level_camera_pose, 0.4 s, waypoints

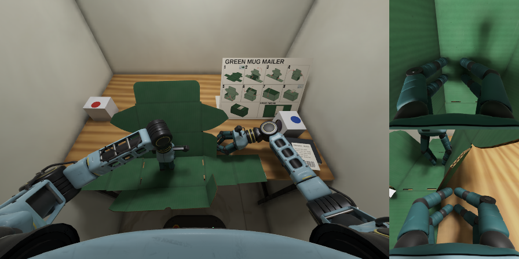R 99 565 321, -91 42 -3, -4 0 100, 2, tips 19 -10 129, 19 8 128, -19 7 129, -19 -10 129. L -112 588 251, -1 100 0, 4 0 -100, 21, tips 18 18 130, 19 -20 131, -19 -20 131, -19 22 131. Base. Head 0 54. Camera 1386, 0 81 58, 100 0 0
R525641330409542497496500600002t500500500i500500500m500500500r500500500 L472647313499600500504500400021t500500500i500500500m500500500r500500500 B500500500 E500500

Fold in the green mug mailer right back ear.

R515637323403523495495500600000t500528481i500462467m500461465r500538466 L472650313501600500504500400028t500503501i500496502m500501500r500499502 E501500
